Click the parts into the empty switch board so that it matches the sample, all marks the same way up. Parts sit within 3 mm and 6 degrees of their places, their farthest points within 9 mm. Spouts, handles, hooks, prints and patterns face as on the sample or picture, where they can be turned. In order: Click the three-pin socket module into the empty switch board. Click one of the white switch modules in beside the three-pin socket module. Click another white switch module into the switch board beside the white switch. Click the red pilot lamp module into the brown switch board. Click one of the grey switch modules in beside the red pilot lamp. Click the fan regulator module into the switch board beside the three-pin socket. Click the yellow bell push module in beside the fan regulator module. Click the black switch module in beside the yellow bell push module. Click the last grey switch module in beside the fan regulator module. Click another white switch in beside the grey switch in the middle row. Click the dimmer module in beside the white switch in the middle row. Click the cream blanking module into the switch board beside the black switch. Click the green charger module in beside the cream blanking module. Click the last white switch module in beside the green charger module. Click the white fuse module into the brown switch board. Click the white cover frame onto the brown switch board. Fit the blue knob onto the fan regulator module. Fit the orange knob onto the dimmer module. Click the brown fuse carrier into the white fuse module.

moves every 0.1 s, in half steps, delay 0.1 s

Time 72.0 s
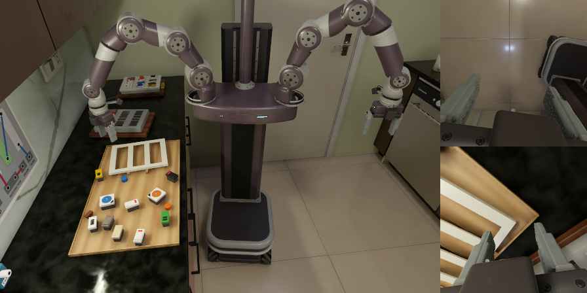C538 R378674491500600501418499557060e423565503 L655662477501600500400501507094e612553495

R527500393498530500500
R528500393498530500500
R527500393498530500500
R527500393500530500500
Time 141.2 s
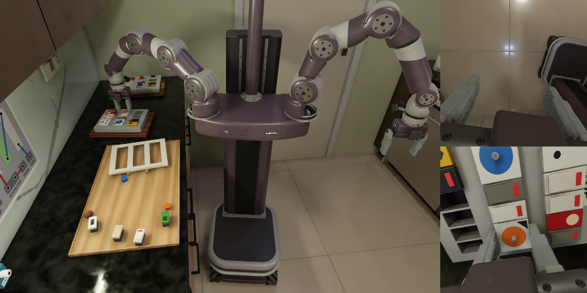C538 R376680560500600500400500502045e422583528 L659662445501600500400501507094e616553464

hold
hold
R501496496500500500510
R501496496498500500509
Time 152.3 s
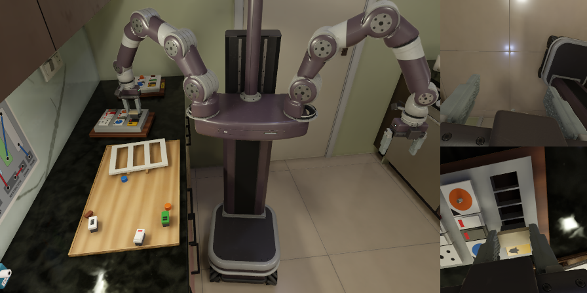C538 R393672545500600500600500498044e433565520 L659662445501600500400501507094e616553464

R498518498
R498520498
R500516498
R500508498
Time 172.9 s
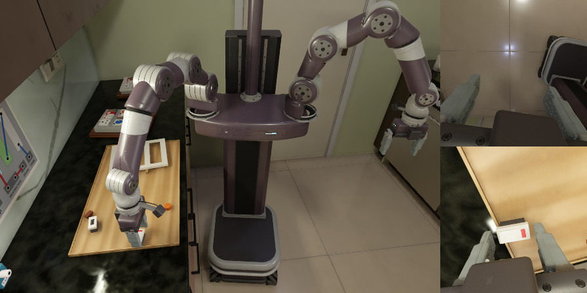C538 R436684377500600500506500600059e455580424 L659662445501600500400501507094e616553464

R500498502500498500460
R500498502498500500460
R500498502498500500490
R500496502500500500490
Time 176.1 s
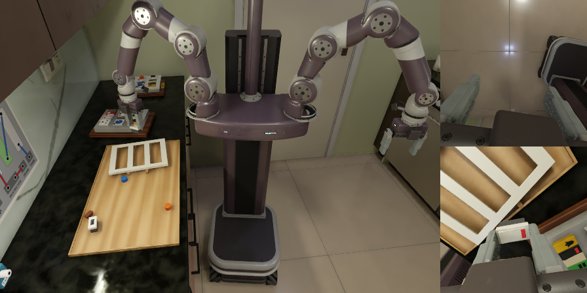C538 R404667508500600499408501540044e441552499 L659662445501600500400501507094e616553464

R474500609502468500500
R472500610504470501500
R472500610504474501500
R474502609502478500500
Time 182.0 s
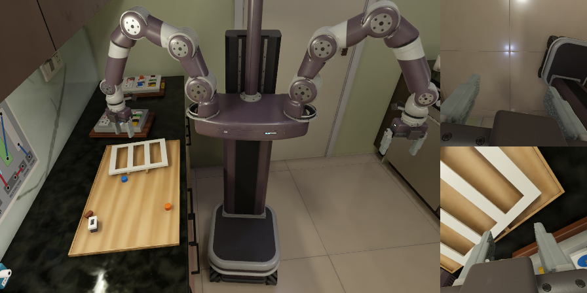C538 R394673493500600501410500544059e432558491 L659662445501600500400501507094e616553464

R502500390498528500500
R502500390498528500500
R502500390498528502500
R502500390498530502500
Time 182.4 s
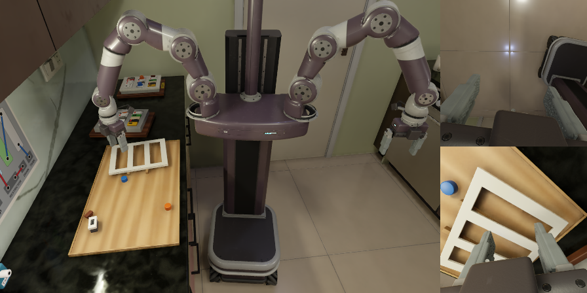C538 R394673472500600501420499560059e432559480 L659662445501600500400501507094e616553464

R502500390498530500500
R500500387498528500500
R500500389498528502500
R502502390498530500500
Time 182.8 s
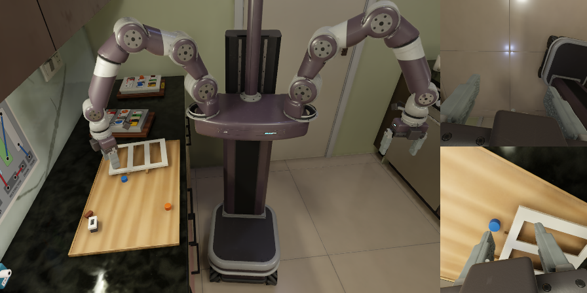C538 R395673448500600501435499576059e433561467 L659662445501600500400501507094e616553464

R500500389498530500500
R500500389498528502500
R500500389498528502500
R501500392498526502500
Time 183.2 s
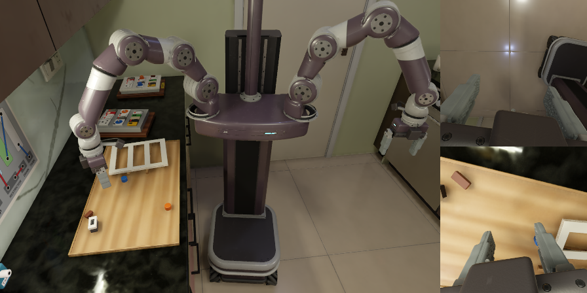C538 R395673424500600501453499588059e433566454 L659662445501600500400501507094e616553464

R502500390498524500500
R499502391498520500500
R500506400498516502500
R500512414498510502500
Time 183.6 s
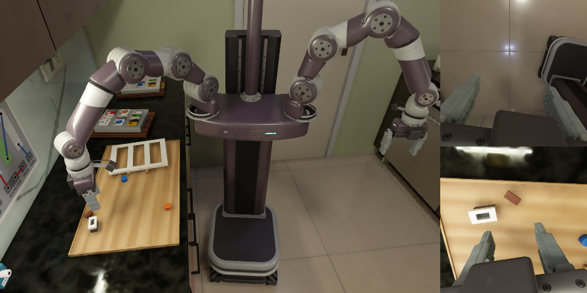C538 R395674401500600501468499595059e434574441 L659662445501600500400501507094e616553464

R500516445498506500500
R500518473
R500510492
R500504500498500502500
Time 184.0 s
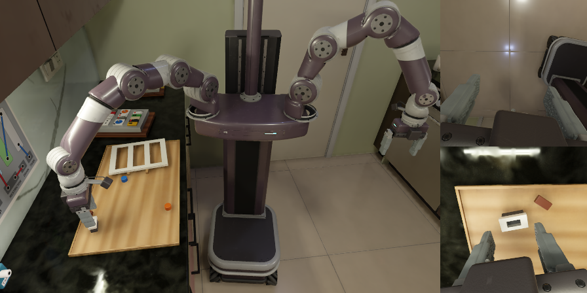C538 R396677390501600501472499596059e434583434 L659662445501600500400501507094e616553464

R500500500
hold
hold
hold
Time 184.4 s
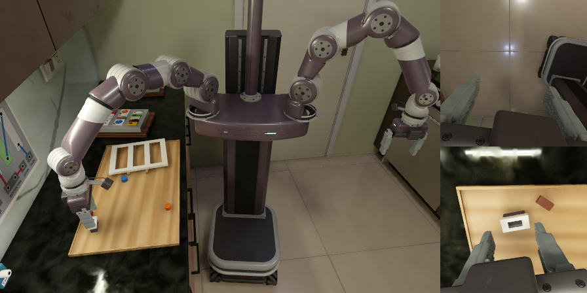C538 R396677390500600500472500596059e434583434 L659662445501600500400501507094e616553464

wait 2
R499498506
hold
R501498506
R501498504
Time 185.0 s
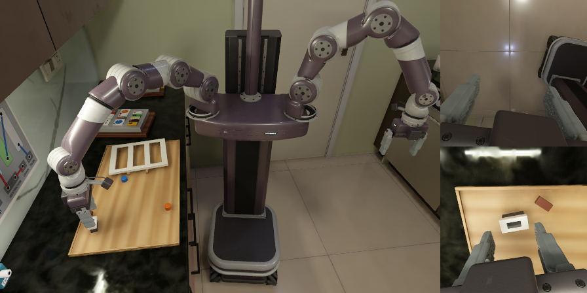C538 R395677390500600500472500596059e434583434 L659662445501600500400501507094e616553464

hold
hold
R500510502
R500524502
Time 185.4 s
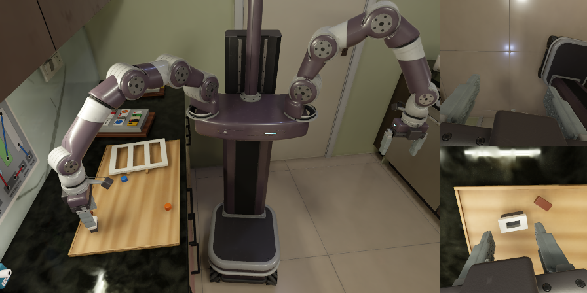C538 R395678391500600500472500596059e434583434 L659662445501600500400501507094e616553464

R500530502
R500526502
R500516502
R502506502
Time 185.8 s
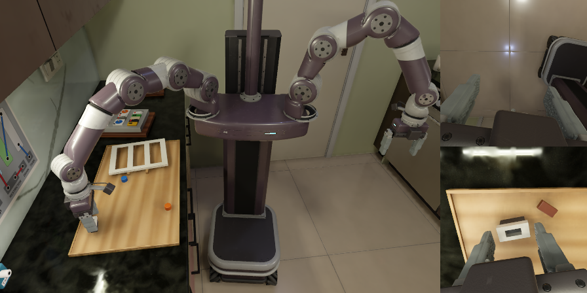C538 R395684391500600500472500596059e433587433 L658662445501600500400501507094e616553464

R502500502
hold
R500498502500500500460
R500498502500500500460
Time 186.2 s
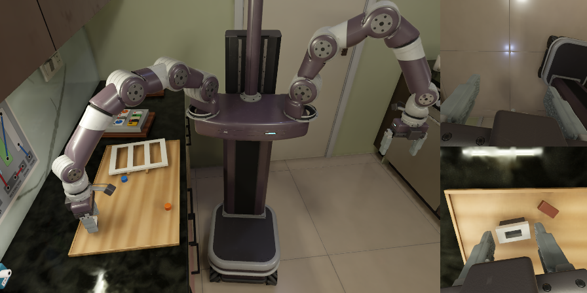C538 R395684391500600500472500596059e433587433 L659662445501600500400501507094e616553464

R500498502500500500460
R502498502500500500490
R502496502500500500490
R500478502500500500490
R499454504
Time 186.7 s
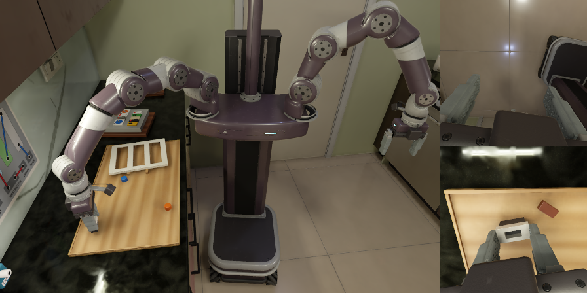C538 R395684391500600500472500596045e433587433 L659662445501600500400501507094e616553464

R501432515500498500500
R501420531
R500440566500496498500
R499468598500490498500
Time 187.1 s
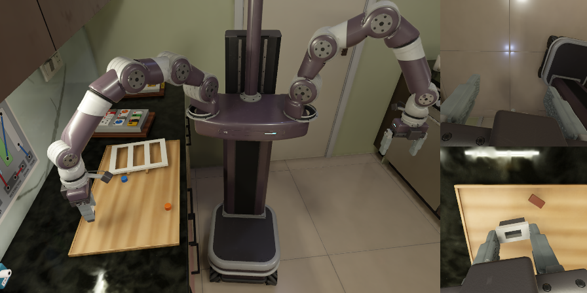C538 R395669395499600500470500596045e435574440 L659662445501600500400501507094e616553464

R498488612500486498500
R499496615502482498500
R500498613502478500500
R500498613502474500500
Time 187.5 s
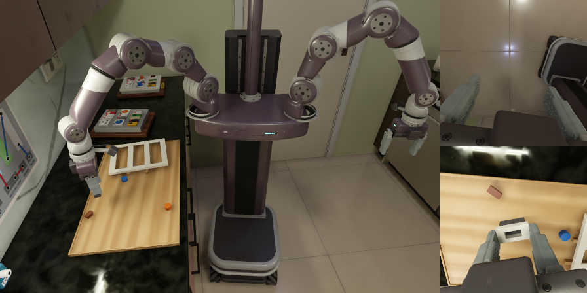C538 R395667416500600499461501592045e435565450 L659662445501600500400501507094e616553464

R501500615502474498500
R501500615500474498500
R499500615500472500500
R499498615502472500500
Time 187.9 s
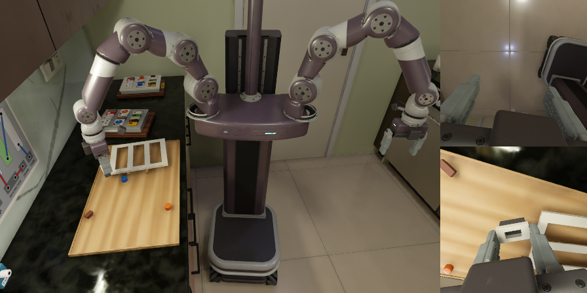C538 R395667440500600499444501583045e435559463 L659662445501600500400501507094e616553464

R499500615502472498500
R499500615502472498500
R500500613502472500500
R500500613502472500500
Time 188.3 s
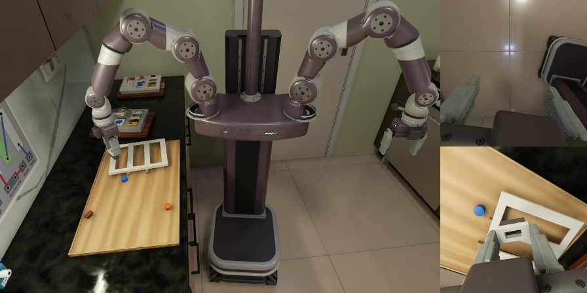C538 R394667468500600499426501568045e436555479 L659662445501600500400501507094e616553464

R499500615502472500500
R499500615502472500500
R498500612502472500500
R498500612502472498500
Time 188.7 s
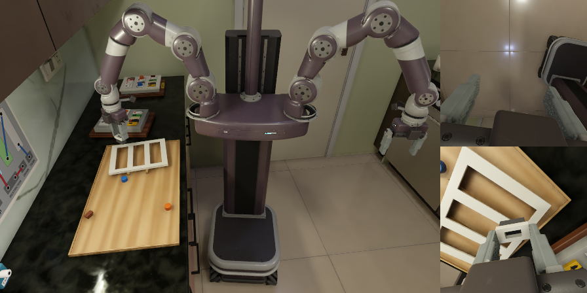C538 R394667489500600499415500553045e436555489 L659662445501600500400501507094e616553464

R500500613502472498500
R498500612502472500500
R500500613502472500500
R499500615502474500500
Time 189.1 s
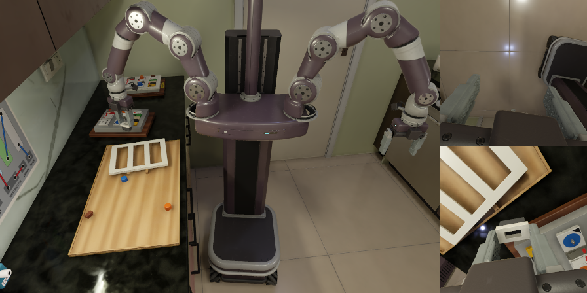C538 R394667514500600499406501534045e435556502 L659662445501600500400501507094e616553464

R497500614502474500500
R498500612502474500500
R498500612502476500500
R500502613502480500500
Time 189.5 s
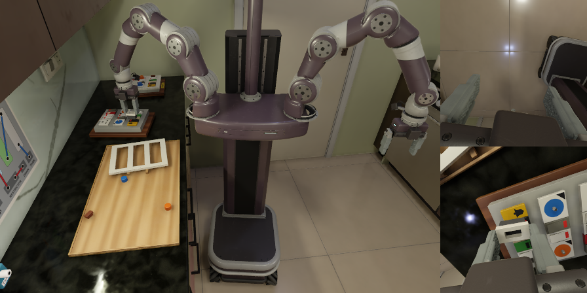C538 R393667541500600499401500512045e435562518 L659662445501600500400501507094e616553464

R500506602502486500500
R499512588502490500500
R499518559
R500518529
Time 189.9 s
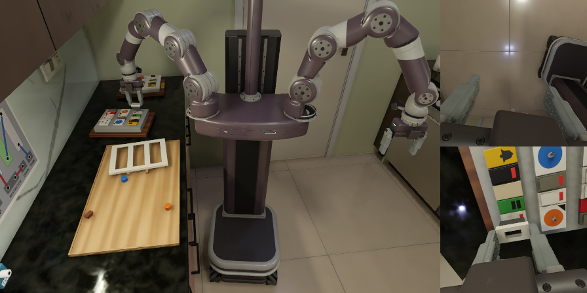C538 R393668560500600499400500503045e434567527 L659662446501600500400501507094e616553464

R500512508
R500504502
hold
hold
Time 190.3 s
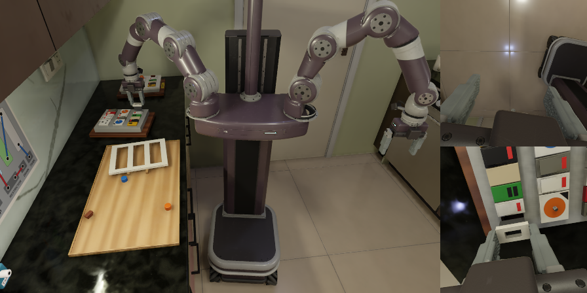C538 R393671564500600500400500502045e433570530 L659662445501600500400501507094e616553464

hold
hold
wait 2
R501500494
R502500492
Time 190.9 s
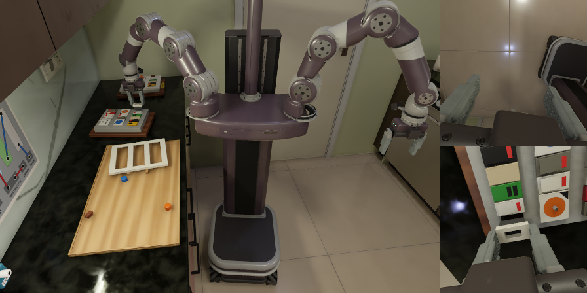C538 R393671564500600500400500502045e433570530 L659662446501600500400501507094e616553464

hold
hold
hold
R498508500
R498518498
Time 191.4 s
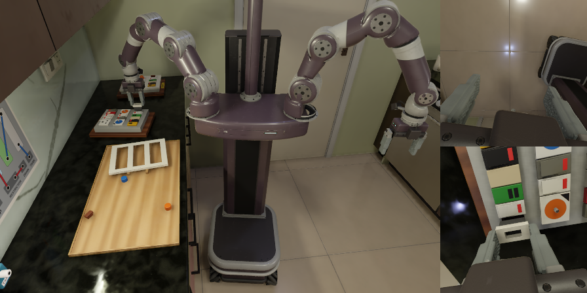C538 R393672564500600500400500502045e433570529 L659662446501600500400501507094e616553464

R500520498
R500518498
R500510498
hold
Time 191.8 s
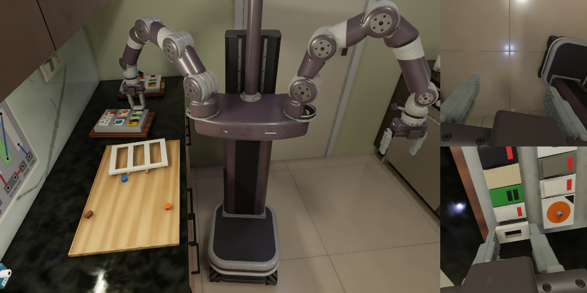C538 R393676564500600500400500502045e432573530 L659662446501600500400501507094e616553464

hold
R500508498
R500518498
R501526496
